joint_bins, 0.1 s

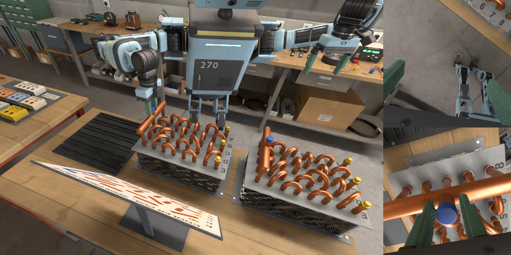R joints 108 63 -83 113 -87 97 -17, 434 -322 260, 0 0 -100, -92 39 0, 33. L joints 142 60 -95 104 114 -110 48, 409 332 439, 0 0 -100, 0 -100 0, 110. Torso joints 473. Base. Camera 1027 -200 705, -74 6 -67, 4 100 5

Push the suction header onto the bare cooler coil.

128 128 128 128 128 128 128 81 128 128 128 128 128 128 128 255 128 128 128 128
